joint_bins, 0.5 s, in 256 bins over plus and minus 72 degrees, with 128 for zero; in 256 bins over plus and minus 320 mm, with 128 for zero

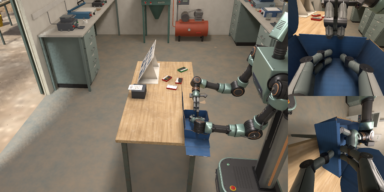R joints 12 5 92 66 -97 -78, 478 -61 873, 0 87 -49, 0 49 87, 13, tips 0 -13 143, 12 17 145, -12 17 145. L joints 10 -7 84 58 -91 4, 473 -24 835, 0 -91 -42, -100 0 0, 19, tips 0 19 145, 12 -17 146, -12 -18 147. Torso joints 702. Base. Camera 635 1362 1955, 13 -82 -56, -99 -13 -4

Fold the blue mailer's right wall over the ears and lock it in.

130 123 135 111 120 133 0 128 122 132 128 133 130 128 133 130 128 128 127 128 128 128 42 128 128 128 128 128 128 128 128 128 128 128 128 128
